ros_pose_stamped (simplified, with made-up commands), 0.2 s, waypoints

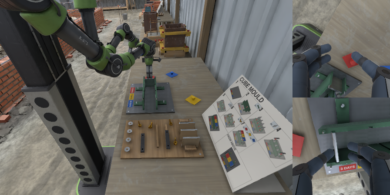R 367 313 960, 0 -14 -99, 1 -99 14, 26, tips 0 -23 145, 12 20 147, -12 20 146. L 254 529 1012, 0 0 -100, 87 50 0, 39, tips 0 29 145, 12 -27 147, -12 -28 147. Base. Camera 390 -656 1500, -5 80 -60, 100 2 -6
right_pose: {position: {x: 0.3673, y: 0.3130, z: 0.9597}, orientation: {x: 0.997, y: 0.005, z: 0.002, w: 0.071}}
right_gripper: {position: 0.0259}
right_thumb: {thumb_x: 0.0000, thumb_y: -0.0226, thumb_z: 0.1449}
right_index: {index_x: 0.0115, index_y: 0.0204, index_z: 0.1465}
right_middle: {middle_x: -0.0115, middle_y: 0.0204, middle_z: 0.1465}
left_pose: {position: {x: 0.2537, y: 0.5291, z: 1.0124}, orientation: {x: 0.500, y: 0.866, z: -0.002, w: 0.001}}
left_gripper: {position: 0.0392}
left_thumb: {thumb_x: 0.0000, thumb_y: 0.0288, thumb_z: 0.1454}
left_index: {index_x: 0.0115, index_y: -0.0275, index_z: 0.1468}
left_middle: {middle_x: -0.0115, middle_y: -0.0276, middle_z: 0.1468}
base: {forward: 0.0000, left: 0.0000, turn_left: 0.000}

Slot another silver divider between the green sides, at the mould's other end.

right_pose: {position: {x: 0.3846, y: 0.2732, z: 0.9659}, orientation: {x: 0.998, y: 0.001, z: -0.003, w: 0.067}}
right_gripper: {position: 0.0299}
right_thumb: {thumb_x: 0.0000, thumb_y: -0.0239, thumb_z: 0.1448}
right_index: {index_x: 0.0115, index_y: 0.0227, index_z: 0.1465}
right_middle: {middle_x: -0.0115, middle_y: 0.0227, middle_z: 0.1464}
left_pose: {position: {x: 0.2540, y: 0.5282, z: 1.0128}, orientation: {x: 0.501, y: 0.866, z: -0.001, w: 0.004}}
left_thumb: {thumb_x: 0.0000, thumb_y: 0.0293, thumb_z: 0.1454}
left_index: {index_x: 0.0115, index_y: -0.0274, index_z: 0.1468}
left_middle: {middle_x: -0.0115, middle_y: -0.0275, middle_z: 0.1470}
base: {forward: 0.0004, left: 0.0000, turn_left: 0.000}
